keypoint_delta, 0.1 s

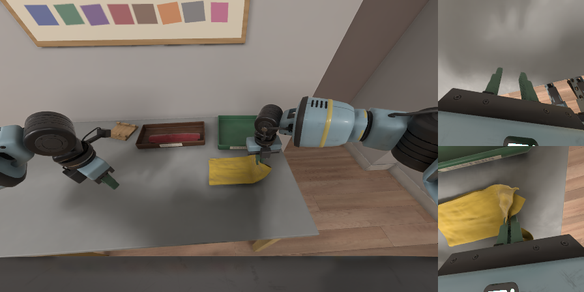R 162 481 341, 7 100 0, 100 -7 4, 3. L -342 415 216, 0 100 0, 89 0 -46, 36. Base. Head 0 49. Camera 548, 0 75 66, 100 0 0

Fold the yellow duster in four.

R451477499512501500520497501 L500501500 B500500500 E500500
